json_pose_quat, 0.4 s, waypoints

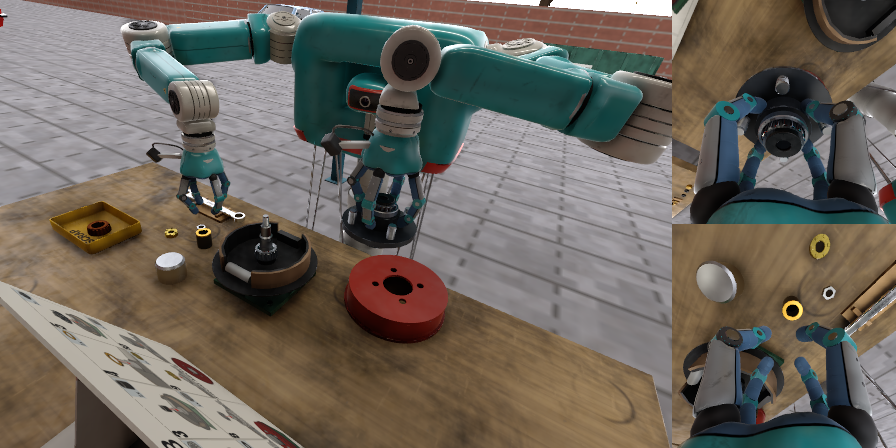R 407 -226 118, 0 0 -100, -97 23 0, 41, tips 0 -27 123, 26 0 122, 0 27 123, -27 0 123. L 428 157 238, -1 0 -100, -10 -99 0, 52, tips 0 32 123, 34 0 123, 0 -33 123, -32 0 123. Base. Camera 872 271 488, -78 -33 -53, -44 89 9
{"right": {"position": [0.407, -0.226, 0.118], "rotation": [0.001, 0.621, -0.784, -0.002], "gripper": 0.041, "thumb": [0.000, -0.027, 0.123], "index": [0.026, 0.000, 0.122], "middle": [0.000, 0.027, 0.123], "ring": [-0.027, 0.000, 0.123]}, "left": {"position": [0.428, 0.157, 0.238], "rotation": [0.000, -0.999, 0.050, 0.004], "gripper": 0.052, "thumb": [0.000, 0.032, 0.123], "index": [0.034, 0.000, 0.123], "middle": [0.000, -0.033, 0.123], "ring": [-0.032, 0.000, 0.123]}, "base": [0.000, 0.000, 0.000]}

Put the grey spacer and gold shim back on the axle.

{"right": {"position": [0.404, -0.249, 0.062], "rotation": [0.002, 0.621, -0.784, -0.001], "gripper": 0.046, "thumb": [0.000, -0.030, 0.124], "index": [0.030, 0.000, 0.123], "middle": [0.000, 0.030, 0.124], "ring": [-0.030, 0.000, 0.124]}, "left": {"position": [0.428, 0.156, 0.243], "rotation": [0.001, -0.999, 0.050, 0.004], "gripper": 0.037, "thumb": [0.001, 0.011, 0.115], "index": [0.003, 0.002, 0.110], "middle": [0.009, -0.006, 0.111], "ring": [-0.011, 0.003, 0.115]}}
